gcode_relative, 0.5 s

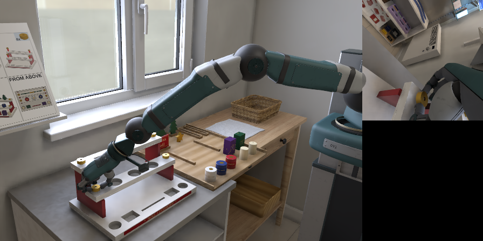R 602 -537 903, -11 -37 -92, 95 -30 1, 12, tips 17 28 107, 17 66 108, 7 43 74. Base. Camera 1045 194 1439, -70 -62 -35, -68 74 3

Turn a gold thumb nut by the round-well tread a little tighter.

G91 G1 X0.0 Y0.0 Z0.0 A0.0 B0.0 C0.0 S0.0
M100 (thumb) 0.5 4.5 -1.9
M100 (index) 1.3 -7.9 -2.9
M100 (middle) 0.4 -0.2 -4.9
